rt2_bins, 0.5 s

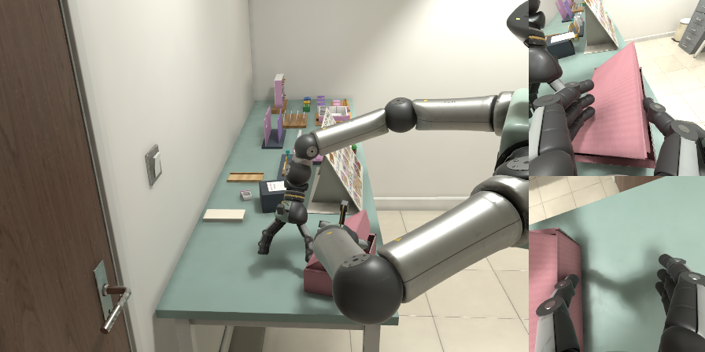R 644 33 60, -6 53 -85, 99 11 0, 117, tips 0 -67 146, 23 67 146, 0 68 147, -23 68 147. L 478 25 142, 20 -86 -47, -98 -14 -15, 70, tips 0 47 145, 23 -41 146, 0 -41 146, -23 -41 146. Base. Camera 106 1093 814, 45 -80 -40, -88 -47 -5

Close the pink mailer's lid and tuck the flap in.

0 128 128 128 128 128 128 12 128 126 127 128 128 128 128 128 128 128 128 128 128 129 124 129 125 127 145 128 125 128 128 128 128 128 128 128 128 128 128 128 128 128
